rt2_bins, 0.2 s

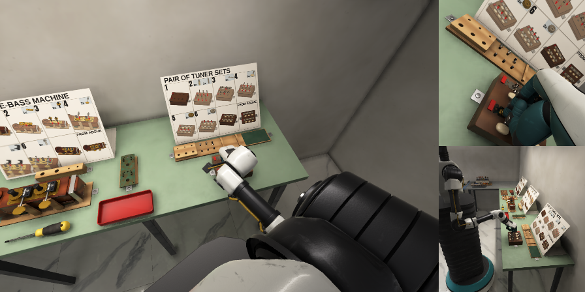R 381 -341 58, 3 -2 -100, 92 -38 3, 0, tips 21 44 80, 18 44 123, 6 44 74, -10 40 66, -23 38 60. Base. Head -38 52. Camera 46 -49 747, 49 -38 -78, -62 -79 0

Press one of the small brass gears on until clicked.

0 128 128 128 128 128 128 255 128 128 128 128 128 128 128 128 128 128 128 128 128 128 128 128 128 128 128 128
